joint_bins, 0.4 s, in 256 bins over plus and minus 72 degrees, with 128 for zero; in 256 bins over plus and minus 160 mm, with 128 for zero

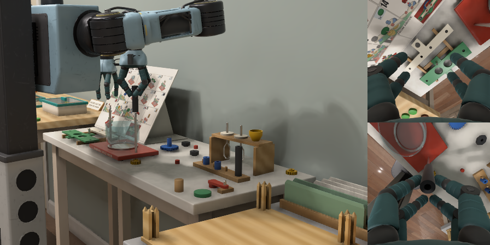R joints 99 25 -91 122 -82 88 -31, 321 -18 218, -1 0 -100, 62 -79 -1, 15, tips 19 -16 131, 19 15 131, -19 8 129, -19 -9 129. L joints 114 64 -122 107 -83 78 -109, 459 307 170, 1 -1 -100, -85 -53 0, 65, tips 18 41 131, 19 -41 131, -19 -41 131, -19 41 131. Torso joints 717. Base. Camera -755 -1329 430, 69 70 -18, 71 -70 0

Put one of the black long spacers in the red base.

126 128 125 129 124 126 128 1 128 128 128 128 127 128 128 127 128 128 129 128 128 128 128 128 128 128 128 150 128 128 128 128 128 128 128 128 128 128 128 128 128 128 128 128
